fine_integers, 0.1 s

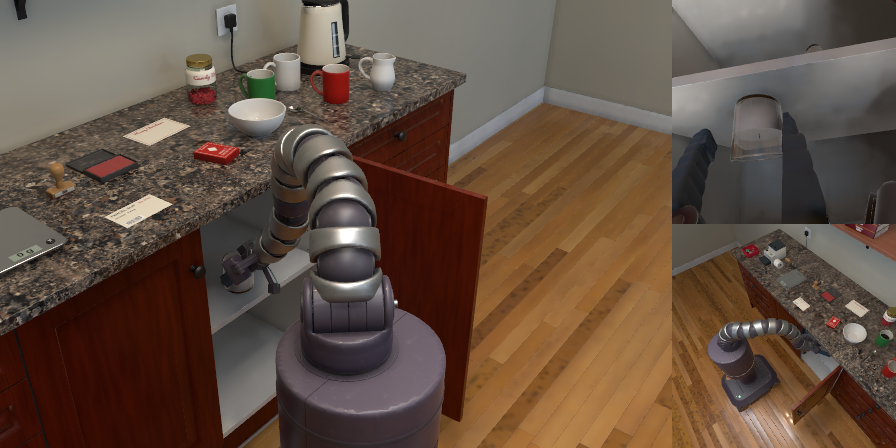R 675 -309 570, 70 0 -71, 0 100 0, 112. Camera -588 795 1741, 54 -67 -52, -78 -63 0
67478,-30923,57026,-63,23674,-10,11200

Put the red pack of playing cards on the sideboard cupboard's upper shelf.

64710,-30576,58828,-74,23689,-10,11201
